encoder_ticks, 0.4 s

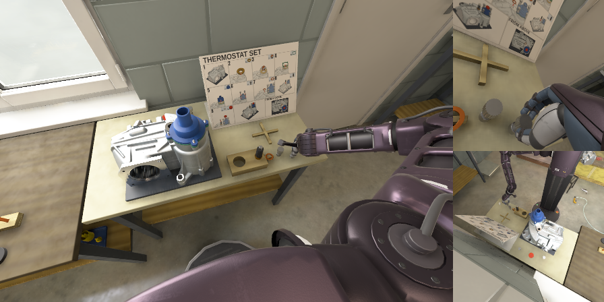R joints 75 78 -121 109 21 -56 115, 392 -414 753, 0 0 -100, 71 -70 0, 19, tips 12 24 104, 20 54 105, 5 56 105, -8 35 47, -18 35 43. Torso joints 638. Base. Head -20 57. Camera 117 -28 1347, 52 -19 -84, -34 -94 0
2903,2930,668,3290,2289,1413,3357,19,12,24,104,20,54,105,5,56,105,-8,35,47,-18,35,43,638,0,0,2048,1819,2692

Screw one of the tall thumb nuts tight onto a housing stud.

2985,3004,723,3398,2377,1354,3196,4,14,33,101,19,50,104,5,51,103,-9,36,46,-18,36,42,639,0,0,2048,1819,2692
